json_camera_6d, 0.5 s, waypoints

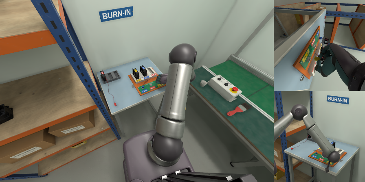R 179 -97 881, -38 -24 89, -90 33 -29, 3, tips 18 33 107, 19 57 108, 7 44 67, -10 42 59, -22 40 54. Base. Camera 707, 0 -59 -80
{"arm": {"position": [0.179, -0.097, 0.881], "rotation": [0.229, 0.911, 0.342, -0.897, 0.334, -0.290], "gripper": 0.003, "thumb": [0.018, 0.033, 0.107], "index": [0.019, 0.057, 0.108], "middle": [0.007, 0.044, 0.067], "ring": [-0.010, 0.042, 0.059], "little": [-0.022, 0.040, 0.054]}, "base": [0.000, 0.000, 0.000]}

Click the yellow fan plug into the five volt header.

{"arm": {"position": [0.181, -0.100, 0.901], "rotation": [0.239, 0.897, 0.373, -0.891, 0.355, -0.282], "gripper": 0.001, "thumb": [0.018, 0.035, 0.106], "index": [0.019, 0.054, 0.107], "middle": [0.007, 0.043, 0.067], "ring": [-0.011, 0.042, 0.059], "little": [-0.021, 0.041, 0.054]}, "base": [0.000, 0.000, 0.000]}
